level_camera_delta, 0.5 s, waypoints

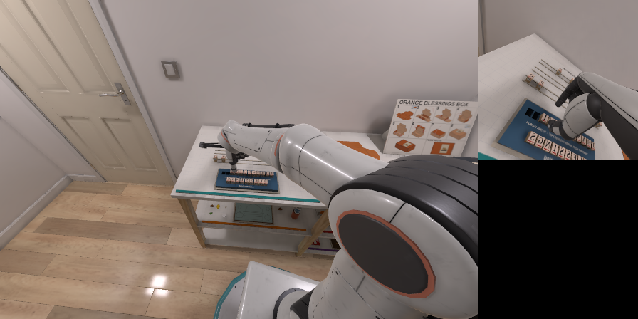R -18 555 535, 1 100 -1, 11 1 99, 24, tips 21 35 177, 21 97 179, 9 62 97, -14 58 87, -31 57 79. Base. Camera 633, 0 70 71, 100 0 0

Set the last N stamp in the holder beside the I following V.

R582499573500500500499t500500500i500500500m500499509r500500506l501498505 B500500500
